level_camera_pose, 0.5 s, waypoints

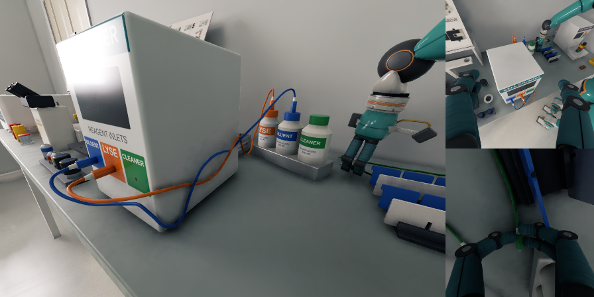R 322 183 354, -5 99 9, -80 1 -60, 4, tips 0 -13 129, 12 6 130, -12 10 131. L -246 -216 201, 69 58 43, 53 0 -85, 126, tips 0 75 145, 12 -74 147, -12 -74 147. Base. Camera 198, 0 33 94, 100 0 0
R580546338495599509420501440004t500500500i500500500m500500500 L438446300569558543553500415126t500500500i500500500m500500500 B500500500

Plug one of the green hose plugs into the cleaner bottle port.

R581539338495599509420501440000t500525480i500479485m500477484
